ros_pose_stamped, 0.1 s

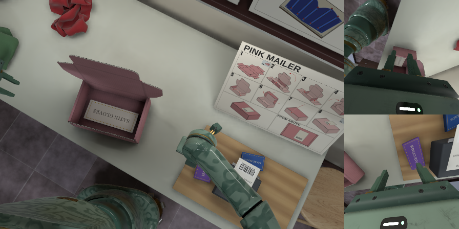R 340 -342 122, 1 1 -100, -30 -95 -1, 76. L 444 253 210, -4 -34 -94, 99 -10 0, 31. Base. Camera 214 -305 1135, 24 5 -97, 17 -99 -1
right_pose: {position: {x: 0.3397, y: -0.3423, z: 0.1216}, orientation: {x: -0.988, y: 0.154, z: -0.002, w: 0.006}}
right_gripper: {position: 0.0761}
left_pose: {position: {x: 0.4444, y: 0.2534, z: 0.2097}, orientation: {x: 0.732, y: 0.659, z: -0.128, w: 0.114}}
left_gripper: {position: 0.0305}
base: {forward: 0.0000, left: 0.0000, turn_left: 0.000}

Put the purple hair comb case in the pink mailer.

right_pose: {position: {x: 0.3278, y: -0.3839, z: 0.1222}, orientation: {x: -0.997, y: 0.076, z: -0.003, w: 0.002}}
left_pose: {position: {x: 0.4445, y: 0.2537, z: 0.2096}, orientation: {x: 0.732, y: 0.659, z: -0.128, w: 0.113}}
base: {forward: 0.0001, left: -0.0003, turn_left: 0.000}
